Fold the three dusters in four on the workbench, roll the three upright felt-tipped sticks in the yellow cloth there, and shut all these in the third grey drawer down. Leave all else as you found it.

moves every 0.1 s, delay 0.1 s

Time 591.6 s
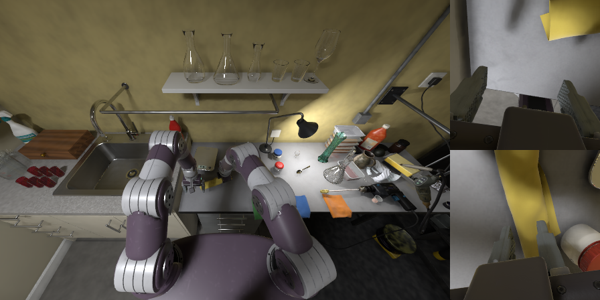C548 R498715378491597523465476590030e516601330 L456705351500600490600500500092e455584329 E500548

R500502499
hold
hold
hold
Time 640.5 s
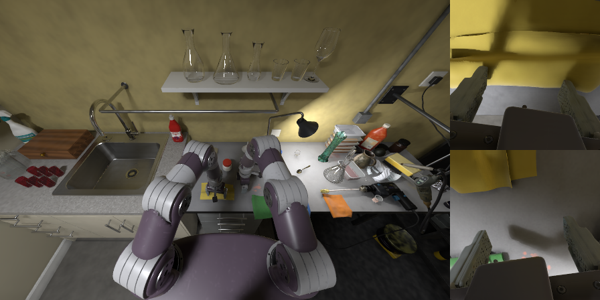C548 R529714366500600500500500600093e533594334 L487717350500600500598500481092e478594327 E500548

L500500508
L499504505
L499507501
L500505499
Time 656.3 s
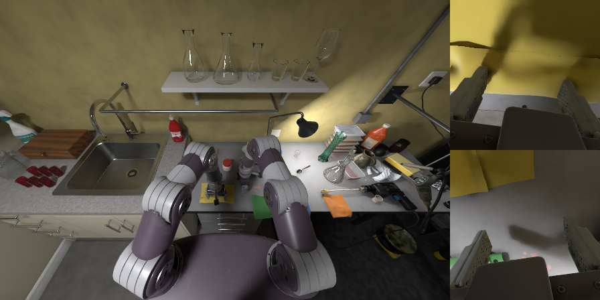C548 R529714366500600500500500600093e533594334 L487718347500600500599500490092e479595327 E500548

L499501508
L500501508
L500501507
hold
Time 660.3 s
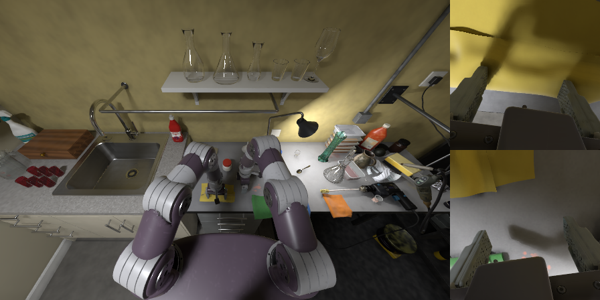C548 R529714366500600500500500600093e533594334 L487718348500600500600500492092e479595327 E500548

L499501505
L499501507
L500501508
L500501508
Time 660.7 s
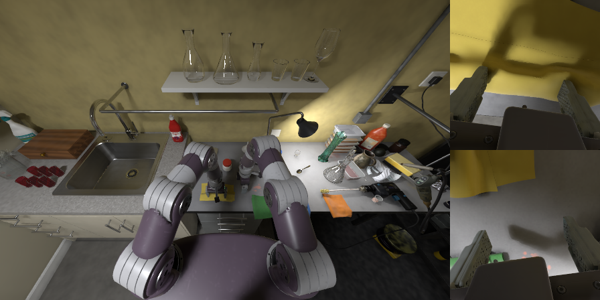C548 R529714366500600500500500600093e533594334 L487719351500600500600500492092e478596327 E500548

L499501508
L499501508
L500501507
L500501507
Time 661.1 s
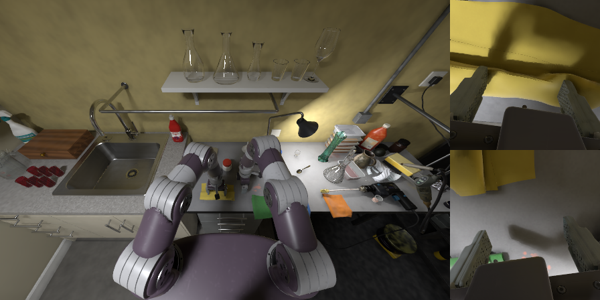C548 R529714366500600500500500600093e533594334 L487719355499600500600501492092e477597328 E500548

L499501507
L500500504
L500500501
hold
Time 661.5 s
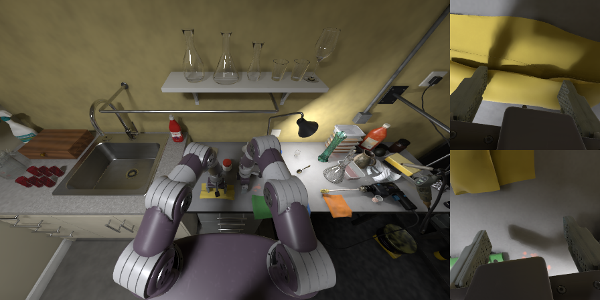C548 R529714366500600500500500600093e533594334 L487719357499600500600501492092e477598329 E500548

hold
hold
hold
L500501496
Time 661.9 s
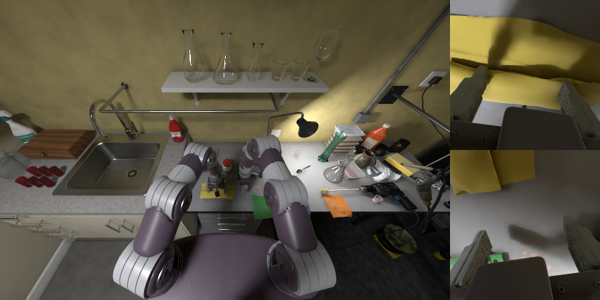C548 R529714366500600500500500600093e533594334 L487719358499600500600501492092e477598329 E500548

L500501493
L500501490
L500501489
L500501490
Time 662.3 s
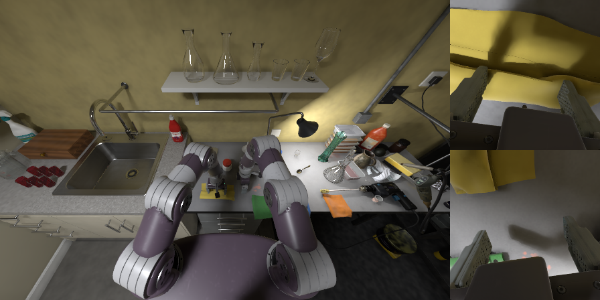C548 R529714366500600500500500600093e533594334 L487719355499600500600501492092e477598328 E500548

L500501490
L500501489
L500500489
L500501489500500499500
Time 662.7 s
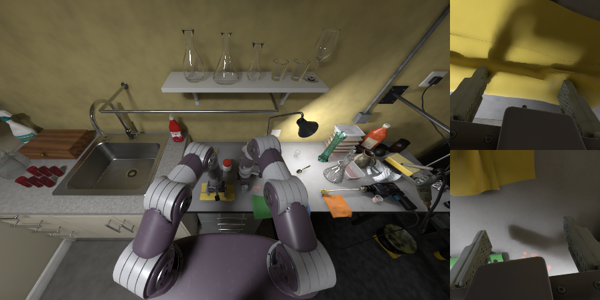C548 R529714366500600500500500600093e533594334 L487719352499600500600501492092e478596327 E500548

L500500490
L499497493
L500493498
L500493503
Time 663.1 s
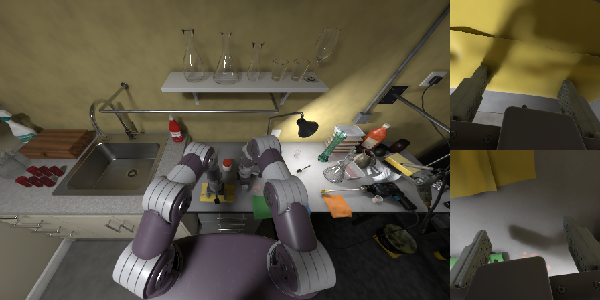C548 R529714366500600500500500600093e533594334 L487718348500600500600500492092e478595327 E500548

L500496507
L499498509
L499500510500501500500
L500504506
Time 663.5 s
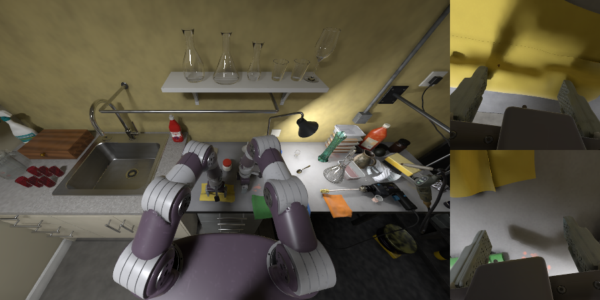C548 R529714366500600500500500600093e533594334 L487716351500600500600500492092e478594327 E500548

L500506502
L500505500
L500502498
L500501495
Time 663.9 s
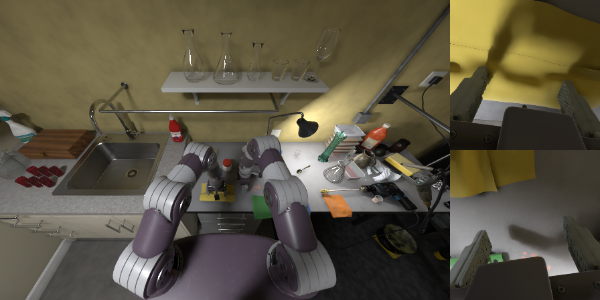C548 R529714366500600500500500600093e533594334 L487719353500600500600500491092e477597328 E500548

L500501492
L500501491
L500501490
L500501490
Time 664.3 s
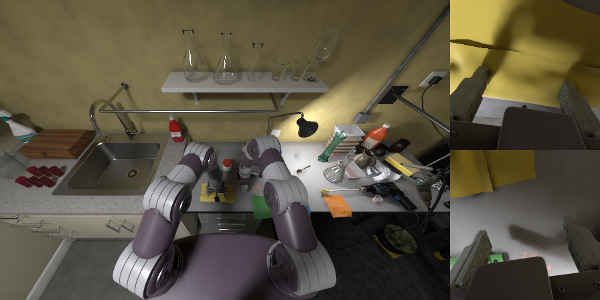C548 R529714366500600500500500600093e533594334 L487719351500600500600500492092e478596327 E500548

L500501490
L500501490
L500501490
L500501489
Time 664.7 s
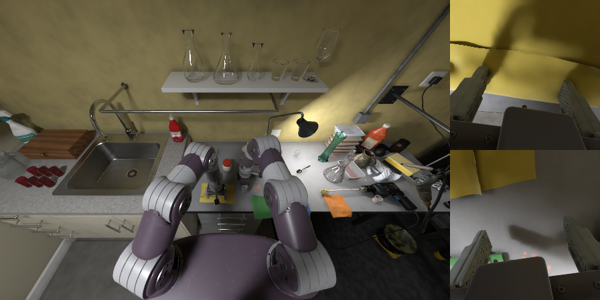C548 R529714366500600500500500600093e533594334 L487719347500600500600500492092e479595326 E500548

L500501490
hold
L500501497
hold
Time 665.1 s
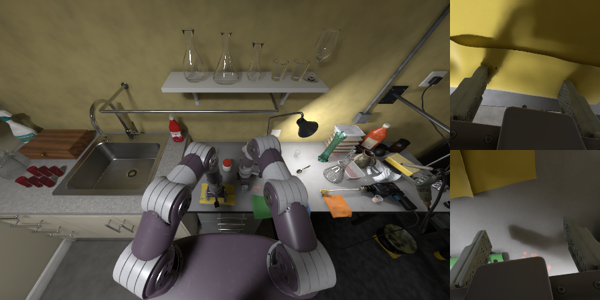C548 R529714366500600500500500600093e533594334 L487719344500600500600500492092e479594326 E500548

hold
L500497498
L500493499
L500493503
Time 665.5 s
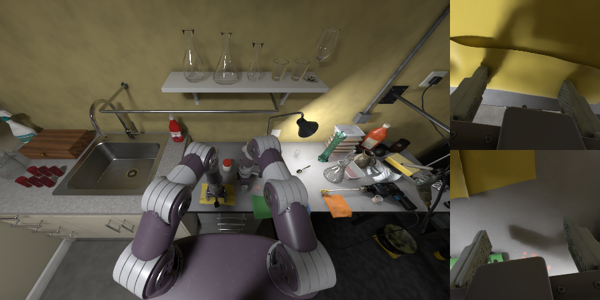C548 R529714366500600500500500600093e533594334 L487718344500600500600500492092e479594325 E500548

L499496506500501500500
L499498509500502500500
L500500510500502500500
L500504506
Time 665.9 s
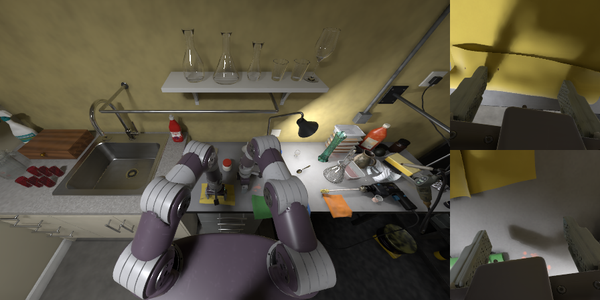C548 R529714366500600500500500600093e533594334 L487716347500600500599500490092e478593326 E500548

L500506501
L500505499
L500502498
L500501495
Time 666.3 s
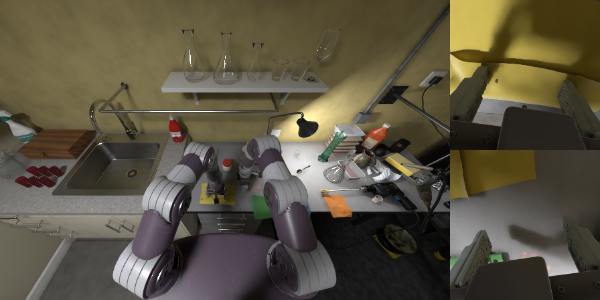C548 R529714366500600500500500600093e533594334 L487719348500600500599500489092e478595326 E500548

L500501492
L500501490
L500501490
L500501490500499499500
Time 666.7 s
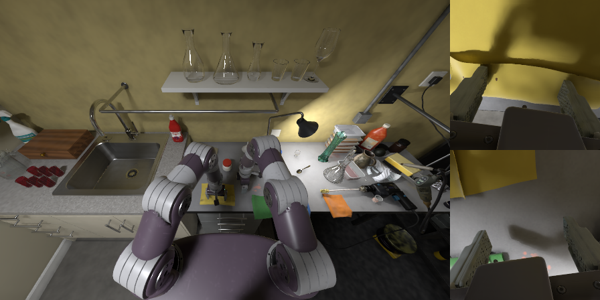C548 R529714366500600500500500600093e533594334 L487719346500600500599500489092e479595326 E500548

L500501490
L500501489
L500501489
L500501490500499500500
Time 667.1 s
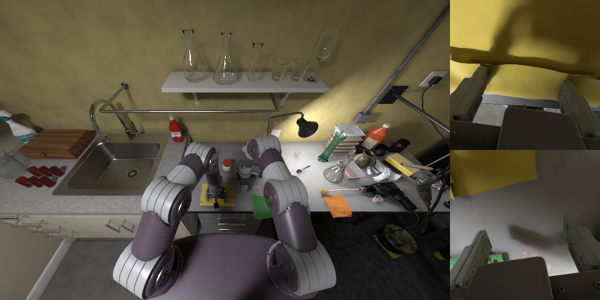C548 R529714366500600500500500600093e533594334 L487719342500600500599500490092e480594325 E500548

L500501491
L500501493
hold
hold
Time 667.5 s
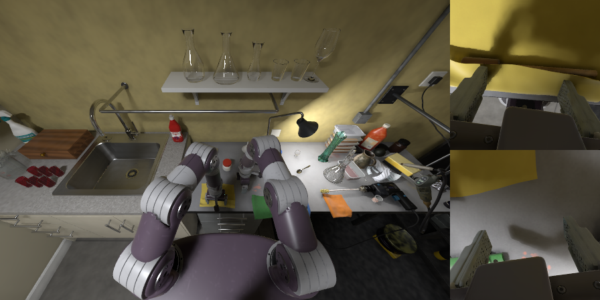C548 R529714366500600500500500600093e533594334 L487718339500600500600500491092e480593324 E500548

hold
L499501499
hold
hold
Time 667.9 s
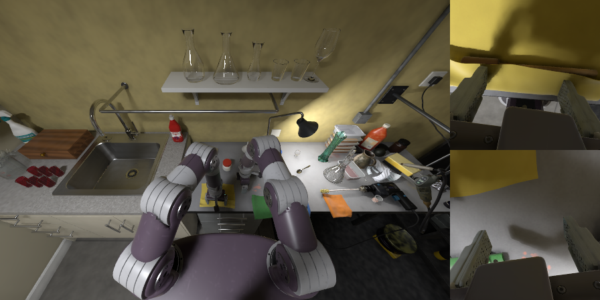C548 R529714366500600500500500600093e533594334 L487718339500600500600500491092e480593324 E500548

hold
hold
hold
L499498498
L499494499
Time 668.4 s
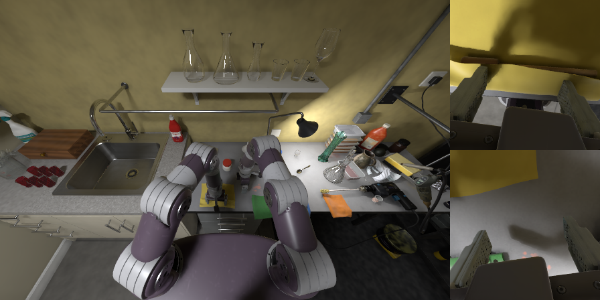C548 R529714366500600500500500600093e533594334 L487718339500600500600500491092e480593324 E500548

L500493500500501500500
R499499499 L500492501500503500500
R498499499 L499492502500507500500
R497499499501500500497 L497492505500511500497
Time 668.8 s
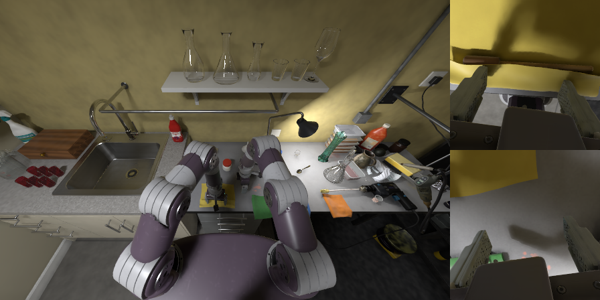C548 R528714366500600500500500600093e533594334 L487716339500600500599500489092e480591323 E500548

R496499500 L493493507500514500500
R495499500 L490493510500517500500
R495499499500500500497 L487494512500517500496
R495498499 L485495513500517501493
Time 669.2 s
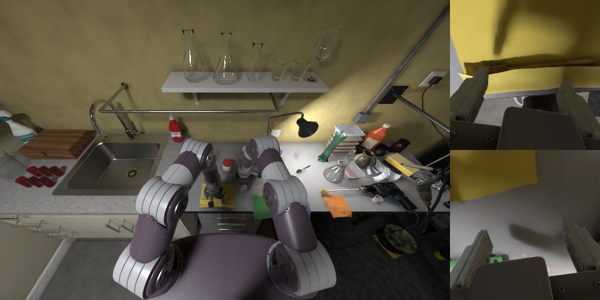C548 R527714366500600501500499600090e532594334 L485713343500600500595499468089e477589324 E500548

R494498500500499500497 L485496513501517501500
R494499500 L486497512501517500496
R494499499500500500497 L488498513500517500500
R493499500 L489499513500517500494
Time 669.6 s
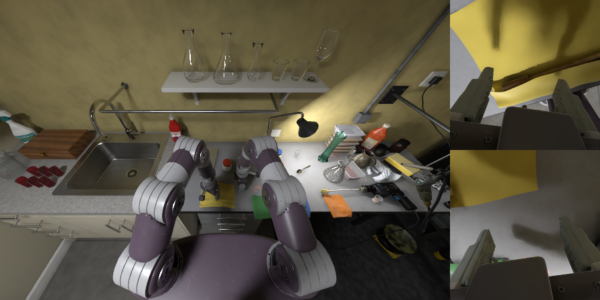C548 R525713366500600500499500600084e530594334 L478712348500600500583500444078e472588326 E500548

R491500500500500500497 L490500512500517501500
R490500500 L491500512501517501495
R490499500500500500497 L492500512501517500500
R489499500 L492501513501517500495
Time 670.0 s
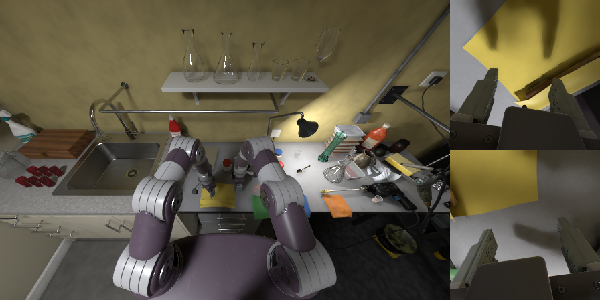C548 R521714366500600500500500600078e528595333 L474712354500600500565500424067e468590328 E500548

R488500501500500500497 L493501513500517500500
R488501501 L493502513500517500495
R488500501500500500497 L494502513501517501500
R488500501 L495503512501517501492
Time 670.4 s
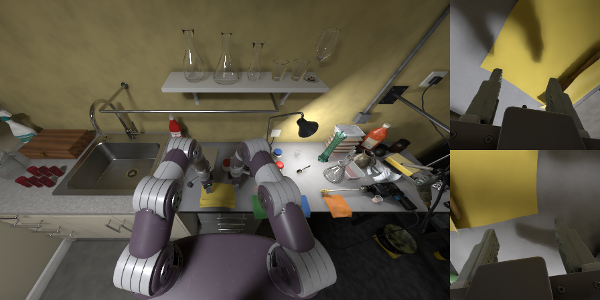C548 R516714367500600500500500600072e524596333 L471713361501600500543499410057e465592330 E500548

R488503501500500500497 L495504512500517500500
R488506501 L496506512500516500494
R489508502500500501497 L497509511500515500500
R491509501 L498510510500514500497
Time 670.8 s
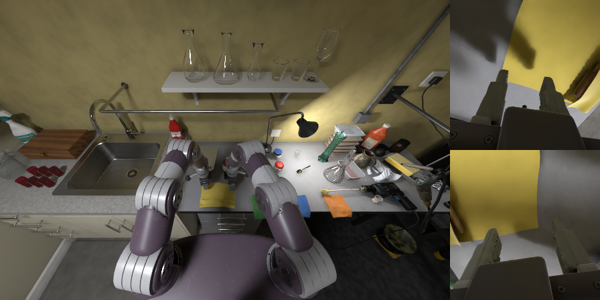C548 R510716368501600500500500600066e521599332 L469715366500600499519499402043e463597332 E500548

R492507501500500500497 L498508508501511500500
R494505500 L499506505501508500500
R497503499500500500497
hold
